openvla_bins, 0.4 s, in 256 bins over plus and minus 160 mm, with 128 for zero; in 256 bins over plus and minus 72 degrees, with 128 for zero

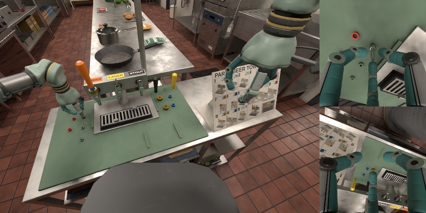R 229 -43 358, 0 67 74, -99 13 -11, 45, tips 0 -31 146, 26 16 146, -26 15 146. L -418 26 668, 0 67 74, 20 -73 65, 25, tips 0 20 146, 18 -10 146, -17 -10 146. Base. Head 0 48. Camera 1383, 0 -67 -74

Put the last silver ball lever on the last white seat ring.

128 128 128 128 128 128 80 128 128 128 128 128 128 128 128 128 128 131 131 128 128 128 44 128 128 128 128 128 128 128 128 128 128 128 128 128 128
